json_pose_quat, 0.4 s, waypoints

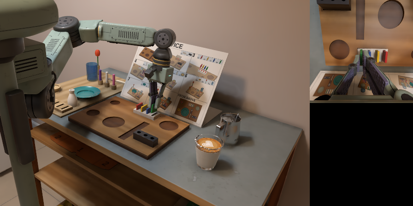R 642 -136 77, -14 0 -99, -1 100 0, 6. Base. Camera -167 -689 546, 74 51 -43, 59 -81 6
{"arm": {"position": [0.642, -0.136, 0.077], "rotation": [0.071, 0.004, -0.997, -0.002], "gripper": 0.006}, "base": [0.000, 0.000, 0.000]}

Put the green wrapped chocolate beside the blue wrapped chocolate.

{"arm": {"position": [0.647, -0.136, 0.066], "rotation": [0.069, 0.004, -0.998, 0.000]}}
